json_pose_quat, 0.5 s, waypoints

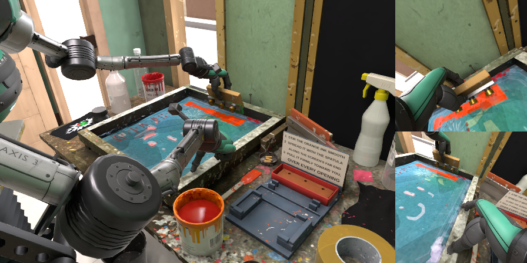R 486 115 85, -17 34 -92, 88 47 1, 96, tips 15 -12 123, 23 106 124, 6 106 125, -10 40 66, -22 39 60. L 650 423 122, 19 5 -98, -86 -48 -19, 12, tips 15 -33 123, 24 -60 125, 6 -60 125, -10 -43 56, -22 -42 51. Base. Camera 277 -567 597, 22 83 -51, 95 -30 -7
{"right": {"position": [0.486, 0.115, 0.085], "rotation": [0.163, -0.502, -0.842, -0.106], "gripper": 0.096, "thumb": [0.015, -0.012, 0.123], "index": [0.023, 0.106, 0.124], "middle": [0.006, 0.106, 0.125], "ring": [-0.010, 0.040, 0.066], "little": [-0.022, 0.039, 0.060]}, "left": {"position": [0.650, 0.423, 0.122], "rotation": [0.071, -0.857, 0.506, -0.068], "gripper": 0.012, "thumb": [0.015, -0.033, 0.123], "index": [0.024, -0.060, 0.125], "middle": [0.006, -0.060, 0.125], "ring": [-0.010, -0.043, 0.056], "little": [-0.022, -0.042, 0.051]}, "base": [0.000, 0.000, 0.000]}

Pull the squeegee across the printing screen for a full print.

{"right": {"position": [0.484, 0.113, 0.077], "rotation": [0.170, -0.503, -0.842, -0.093], "index": [0.023, 0.106, 0.125], "middle": [0.004, 0.108, 0.126], "ring": [-0.010, 0.040, 0.067], "little": [-0.021, 0.039, 0.060]}, "left": {"position": [0.668, 0.431, 0.108], "rotation": [0.076, -0.855, 0.508, -0.069], "gripper": 0.000, "thumb": [0.023, -0.080, 0.093], "index": [0.019, -0.034, 0.112], "middle": [0.005, -0.036, 0.111]}}
